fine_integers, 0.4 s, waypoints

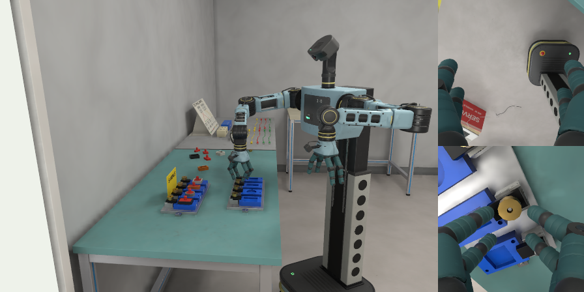R 498 -53 66, 0 0 -100, 53 -85 0, 35, tips 18 -26 131, 19 25 131, -19 25 131, -19 -25 131. L 373 400 199, 0 0 -100, 0 -100 0, 112, tips 19 66 131, 19 -66 131, -19 -66 131, -19 66 131. Base. Camera 1151 1347 621, -35 -90 -25, -93 37 -3
49798,-5315,6639,-30197,-8602,-34,3512,1810,-2587,13060,1857,2545,13080,-1857,2542,13098,-1857,-2546,13091,37296,40027,19855,31407,23,-36,11170,1857,6609,13105,1857,-6608,13104,-1857,-6608,13104,-1857,6611,13103,0,0,0

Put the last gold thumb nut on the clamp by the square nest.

46072,-11406,9744,-29914,-9383,-98,3635,1810,-2659,13058,1857,2603,13076,-1857,2641,13087,-1857,-2646,13079,37278,40028,19864,31410,22,-36,11170,1857,6610,13104,1857,-6608,13104,-1857,-6608,13104,-1857,6614,13101,4,19,0
